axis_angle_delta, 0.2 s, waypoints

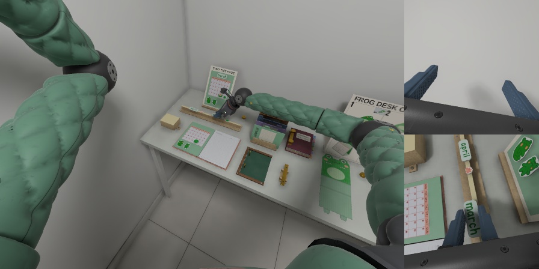R 891 -269 61, 39 48 -78, 77 -63 0, 23. L 472 376 999, 58 74 32, 73 -30 -62, 110. Base. Head -12 47. Camera 143 -21 749, 66 -14 -74, -21 -98 0

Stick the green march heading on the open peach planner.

right position: -1.0 3.1 0.7; rotation: -0.91 -0.40 0.10 0.1; gripper: 2.1
left position: 0.0 0.0 0.0
base: 0.0 0.0 0.0
